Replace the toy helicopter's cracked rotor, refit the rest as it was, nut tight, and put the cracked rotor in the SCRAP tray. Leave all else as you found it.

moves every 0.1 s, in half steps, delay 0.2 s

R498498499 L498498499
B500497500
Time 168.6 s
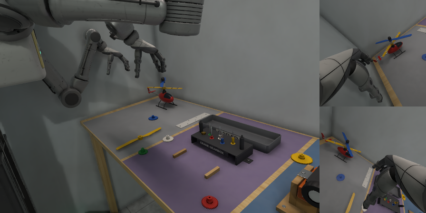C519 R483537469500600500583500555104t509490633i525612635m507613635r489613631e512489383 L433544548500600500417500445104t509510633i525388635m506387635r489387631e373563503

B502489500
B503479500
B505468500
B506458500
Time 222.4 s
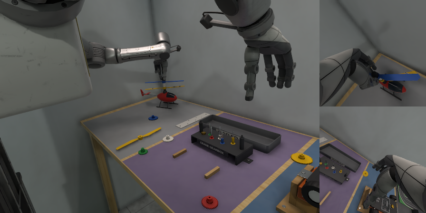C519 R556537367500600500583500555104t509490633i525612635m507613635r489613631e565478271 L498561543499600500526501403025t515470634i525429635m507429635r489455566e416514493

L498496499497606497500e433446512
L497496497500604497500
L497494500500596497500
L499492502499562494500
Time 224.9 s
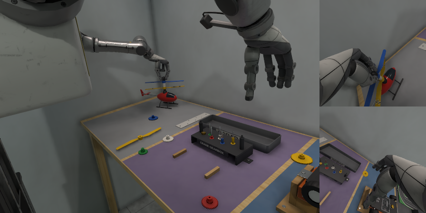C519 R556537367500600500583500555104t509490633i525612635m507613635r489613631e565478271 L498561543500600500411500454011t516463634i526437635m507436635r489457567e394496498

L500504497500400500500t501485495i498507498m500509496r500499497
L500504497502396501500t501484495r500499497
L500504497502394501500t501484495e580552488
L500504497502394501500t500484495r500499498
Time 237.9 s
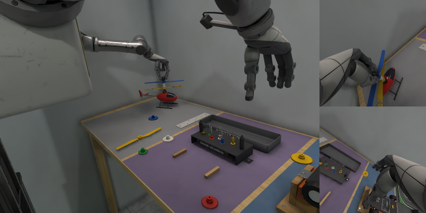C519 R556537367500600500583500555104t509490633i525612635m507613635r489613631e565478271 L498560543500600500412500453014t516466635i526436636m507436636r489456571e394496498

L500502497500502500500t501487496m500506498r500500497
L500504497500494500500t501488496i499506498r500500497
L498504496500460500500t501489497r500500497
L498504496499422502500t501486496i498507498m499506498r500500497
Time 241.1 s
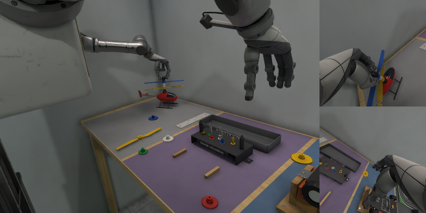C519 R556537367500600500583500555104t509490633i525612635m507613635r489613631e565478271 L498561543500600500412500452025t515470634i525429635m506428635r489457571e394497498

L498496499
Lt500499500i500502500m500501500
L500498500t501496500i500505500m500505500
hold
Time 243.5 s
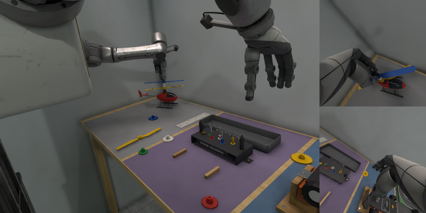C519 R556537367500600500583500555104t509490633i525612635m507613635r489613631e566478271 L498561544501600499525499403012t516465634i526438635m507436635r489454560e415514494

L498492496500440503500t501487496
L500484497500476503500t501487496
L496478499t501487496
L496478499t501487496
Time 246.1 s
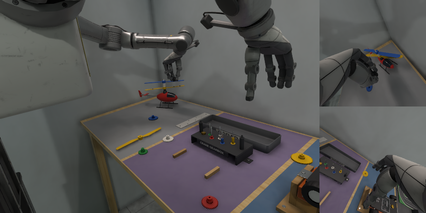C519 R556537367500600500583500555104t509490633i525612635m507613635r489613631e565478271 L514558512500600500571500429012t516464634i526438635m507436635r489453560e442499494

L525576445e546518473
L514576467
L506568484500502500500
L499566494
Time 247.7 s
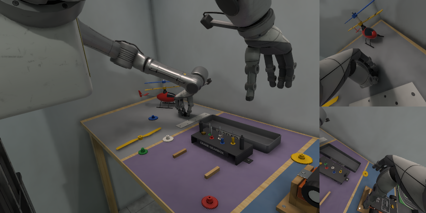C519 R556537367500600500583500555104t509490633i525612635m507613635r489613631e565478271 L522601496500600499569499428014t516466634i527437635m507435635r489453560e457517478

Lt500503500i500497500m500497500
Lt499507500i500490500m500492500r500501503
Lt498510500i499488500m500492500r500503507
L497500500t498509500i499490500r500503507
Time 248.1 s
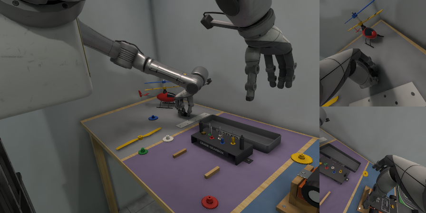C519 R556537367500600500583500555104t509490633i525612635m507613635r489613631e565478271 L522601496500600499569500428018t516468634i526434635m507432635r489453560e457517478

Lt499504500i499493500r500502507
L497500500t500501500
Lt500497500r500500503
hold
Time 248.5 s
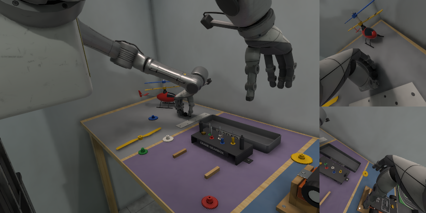C519 R556537367500600500583500555104t509490633i525612635m507613635r489613631e565478271 L522601496500600499569500428036t514477634i525423635m507426635r489457569e457517478

Lt501491499i500502500m500503499r500500499
L497488500t501487497i500506499m500505498r500500497
L497466500t501486497i500507499m500506498r500500497
L497440500t499505501i500501501m500496501r500500502
L498422499
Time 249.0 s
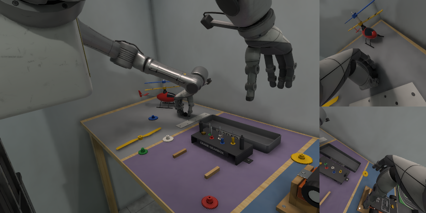C519 R556537367500600500583500555104t509490633i525612635m507613635r489613631e565478271 L522601496500600499569499428026t516469633i525424635m507429634r489457569e457517479

L499412502e498456524
L499408502e496454523
L495408509500508500500e491450526
L486408523499520502500
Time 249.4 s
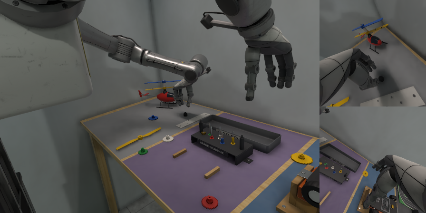C519 R556537367500600500583500555104t509490633i525612635m507613635r489613631e565478271 L522585496500600500569499428031t515472634i525425636m507425635r489457571e454510484

L474412544499530502500
L465424564500538500500
L458442579500546500500
L451462590500554500500e411444538
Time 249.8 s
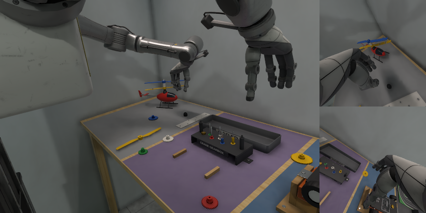C519 R556537367500600500583500555104t509490633i525612635m507613635r489613631e565478271 L519566501500600500559500419032t515473634i525425636m507425635r489457571e447498492

L449476596500556500500e406450531
L448484597498554499500e406458523
L448490594500550497500e412466515
L449490593501548498500
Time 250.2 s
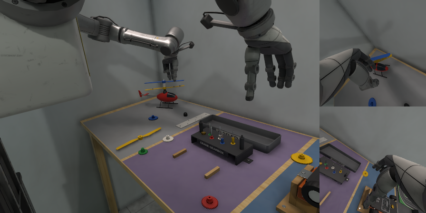C519 R556537367500600500583500555104t509490633i525612635m507613635r489613631e565478271 L511557518500600500530500404032t515473634i525425636m507425635r489457571e428486500

L456496578501540498500
L472506552500526497500
L484510528500514497500
hold
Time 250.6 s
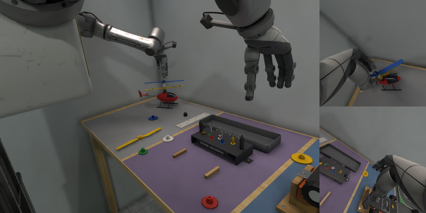C519 R556537367500600500583500555104t509490633i525612635m507613635r489613631e565478271 L500555540499600499490499401032t515473634i525425636m507425635r489457571e411480502

hold
L500498497
hold
L500508497t500499500i500501500
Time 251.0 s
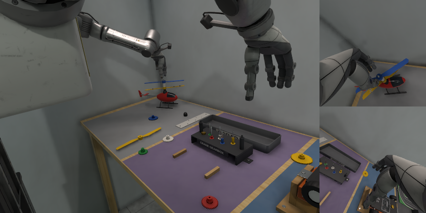C519 R556537367500600500583500555104t509490633i525612635m507613635r489613631e565478271 L498557544500600499483499401032t515473634i525425636m507425635r489457571e408480502

L503526497t500494499i500504499m500502499r500500499
L504536495502502501500t500499500i500502500m500501500r501500500
L501536496t500498500i500502500m500504500r500500501
L498524499501500498500t500498500i500501500m500501500r499500500
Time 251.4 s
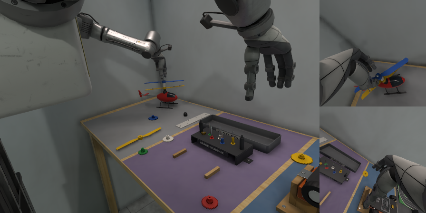C519 R556537367500600500583500555104t509490633i525612635m507613635r489613631e565478271 L498558544500600499484499401031t515473634i525426636m507425635r489457571e409481502

L497510497t500501501m500500501r499500500
Lt500501500m500500501
Lt500496499i500503499m500503499r501500499
Lt500499500i500501500m500502500r501500500
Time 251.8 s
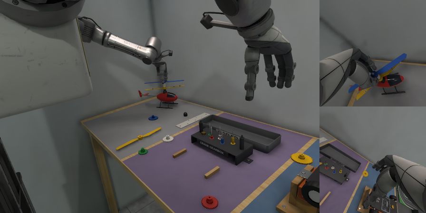C519 R556537367500600500583500555104t509490633i525612635m507613635r489613631e565478271 L498565543500600500483500401025t515469634i525428635m507428635r489457571e409485502

Lt500497500i500503500m500504500
Lt500498501m500504501
Lt501497500i500504500m500505500
Lt501496500i500504500m500505500
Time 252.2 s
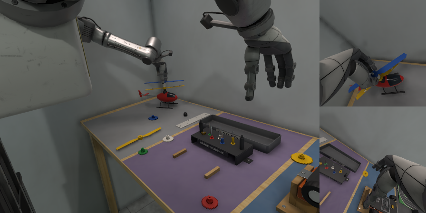C519 R556537367500600500583500555104t509490633i525612635m507613635r489613631e565478271 L498565543500600500483500401021t516468634i525431635m507431635r490457571e409485502

Lt500500499m500506500
Li500499500m500501499
Lt501494499i500501500m500502499r500500499
Lt501489498i500503499m500503498r500500497
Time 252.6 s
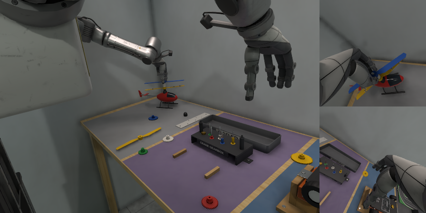C519 R556537367500600500583500555104t509490633i525612635m507613635r489613631e565478271 L498565543500600500483500401017t516468634i525435635m507435636r490457571e409485502

Lt501491498i500503499
Lt500494498r500500497
Lt500493498m499504498r500500497
Lt501492498r500500497
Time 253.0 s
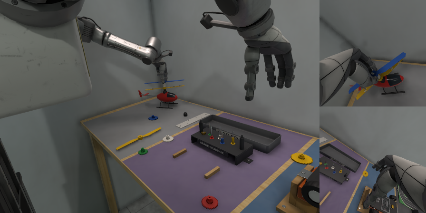C519 R556537367500600500583500555104t509490633i525612635m507613635r489613631e565478271 L498565543500600500483500401015t516466634i526434635m507434636r490456569e409485502

Lt501492498r500500497
Lt501492498r500500497
Lt501492498i499503499r500499497
Lt501492498m500504498
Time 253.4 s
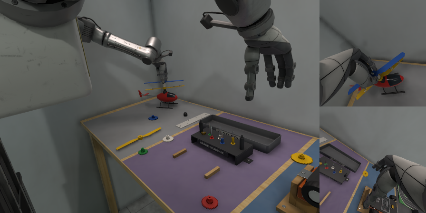C519 R556537367500600500583500555104t509490633i525612635m507613635r489613631e565478271 L498565543500600500483500401015t516466634i526434635m506435635r490456565e409485502

L500496497t500491498r499499498
Lt500491498r499499498
Lt500491498
Lt500491497i500504499r500498499
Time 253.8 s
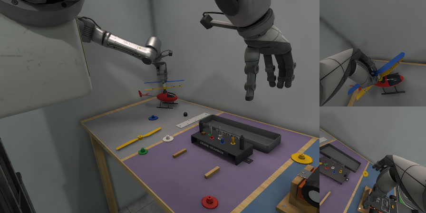C519 R556537367500600500583500555104t509490633i525612635m507613635r489613631e565478271 L498565543500600500483500401015t516466634i525434635m506435635r489455562e409485502

Lt500491497m500505498
L500494497t500490497
L500478497t500490498i499504499
L500460497t500490497e503478503
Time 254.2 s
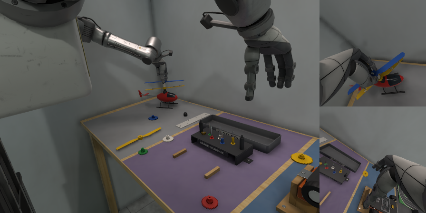C519 R556537367500600500583500555104t509490633i525612635m507613635r489613631e565478271 L498565543500600500483500401015t516465634i526434635m506435635r489453560e409485502

L497448497t500490497e502468504
L492446494t500490497i499505498
L477456478500504500500t500490497
L458470463500510500500t500490497
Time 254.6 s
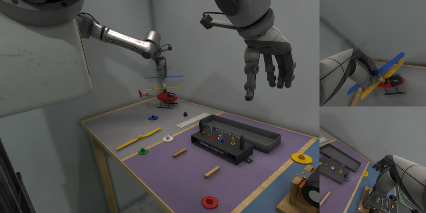C519 R556537367500600500583500555104t509490633i525612635m507613635r489613631e565478271 L498557543500600500483500401014t516465634i525434635m507435635r489453560e408480502

L437490448499516502500t500490497
L423502436499518502500t500490497i499505499
L417510431500520500500t500490497
L418514429498520499500t500490497
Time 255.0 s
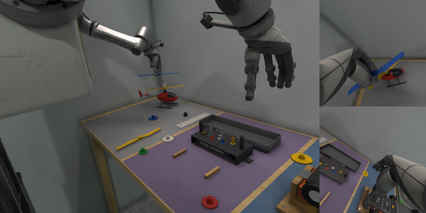C519 R556537367500600500583500555104t509490633i525612635m507613635r489613631e565478271 L488552534500600500475500403014t516465634i525434635m507435635r489453560e398474502

L418518429497520500500t500490497
L420522431499520502500t500490497e440464479
L421530432499520502500t500490497e445470478
L423536433497520500500t499490497
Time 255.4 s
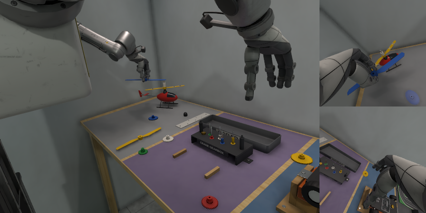C519 R556537367500600500583500555104t509490633i525612635m507613635r489613631e565478271 L471555520500600501461501408014t516465634i525434635m507435635r489453560e381468497

L423544436497520500500t499490497
L428548440497522500500t499490497
L443562453497518500500t499490497
L463570469499512502500t499490497
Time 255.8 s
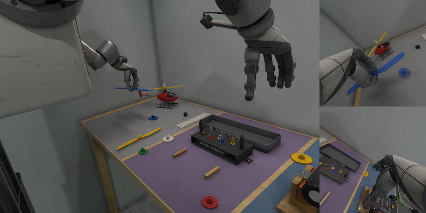C519 R556537367500600500583500555104t509490633i525612635m507613635r489613631e566478271 L455564506500600501448501415014t516465634i525434635m507435635r489453560e369463492

L480570483t499490497
L492566494500502500500t499490497
L498564496t499490497
L500562497t499490497e516550508
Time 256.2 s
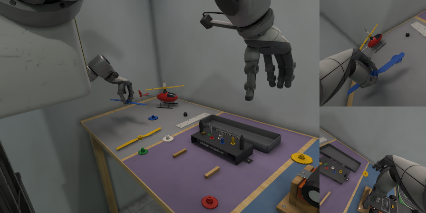C519 R556537367500600500583500555104t509490633i525612635m507613635r489613631e565478271 L448578501500600500441500419014t516465634i525434635m507435635r489453560e367468492

L498562499t499490497e518550507
L498558499t499490497e517550504
L500552497t499490497
L500540497t499490497
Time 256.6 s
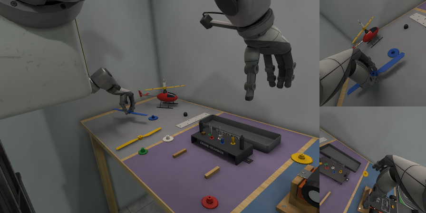C519 R556537367500600500583500555104t509490633i525612635m507613635r489613631e566478271 L448592501500600500441500419014t516465634i525434635m507435635r489453560e370480493

L498526499t499491497
L498514499t499493498i499504499m500504499
L500506497t500497500i500501500m500501500
L500502497t500500501i500499500m500499500
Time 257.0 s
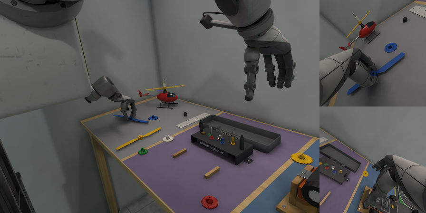C519 R556537367500600500583500555104t509490633i525612635m507613635r489613631e566478271 L448601501500600500441500419015t516465634i525434635m507435635r489453560e371488493

Lt500501500
L498500499i500499500
Li500499500m500499500
Lt500503500i500497500m500497500
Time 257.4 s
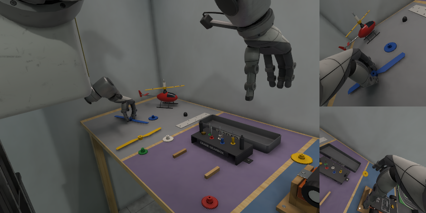C519 R556537367500600500583500555104t509490633i525612635m507613635r489613631e566478271 L448601500500600500441500419017t516466634i525433635m507433636r489453560e372489493

Lt499508500i500492500m500491500r500501503
Lt498510500i500490500m500490500r500503507
Lt499509500i500491500r500503507
Lt499506500i500494500m500496500r500502507
